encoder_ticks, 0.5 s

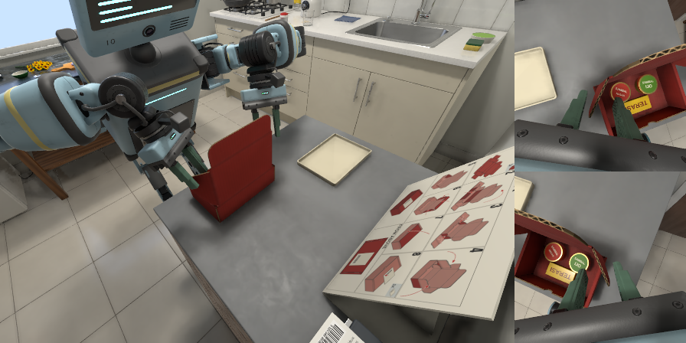R joints 149 38 -96 106 97 -73 36, 554 -112 169, 35 24 -91, 55 -83 -1, 40. L joints 138 38 -83 107 89 -83 41, 552 118 163, 36 -21 -91, -49 -87 1, 40. Torso joints 297. Base. Camera 928 -247 532, -55 46 -70, 68 73 -5
3740,2481,959,3253,3154,1216,2456,40,3620,2484,1105,3267,3066,1107,2519,40,297,0,0,2048

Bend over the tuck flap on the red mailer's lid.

3787,2431,1010,3087,3306,1079,2142,40,3634,2534,1155,3293,3171,1092,2619,40,296,0,0,2048
